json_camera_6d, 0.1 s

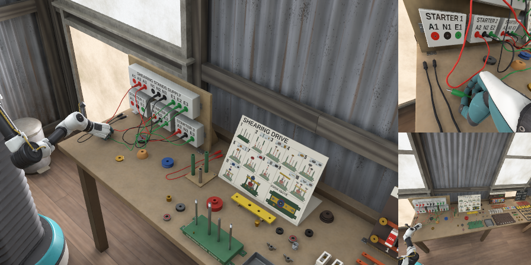R -482 11 2142, -1 42 91, 100 -2 2, 0, tips 18 38 104, 19 54 106, 7 43 64, -10 41 57, -22 41 52. Base. Camera 1271, 0 -81 -59
{"arm": {"position": [-0.482, 0.011, 2.142], "rotation": [-0.023, -0.909, 0.416, 1.000, -0.017, 0.018], "gripper": 0.000, "thumb": [0.018, 0.038, 0.104], "index": [0.019, 0.054, 0.106], "middle": [0.007, 0.043, 0.064], "ring": [-0.010, 0.041, 0.057], "little": [-0.022, 0.041, 0.052]}, "base": [0.000, 0.000, 0.000]}

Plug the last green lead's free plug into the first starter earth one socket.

{"arm": {"position": [-0.482, 0.013, 2.142], "rotation": [-0.022, -0.909, 0.416, 1.000, -0.016, 0.018], "gripper": 0.000, "thumb": [0.018, 0.040, 0.103], "index": [0.019, 0.052, 0.105], "middle": [0.007, 0.043, 0.067], "ring": [-0.010, 0.041, 0.059], "little": [-0.022, 0.041, 0.054]}, "base": [0.000, 0.000, 0.000]}
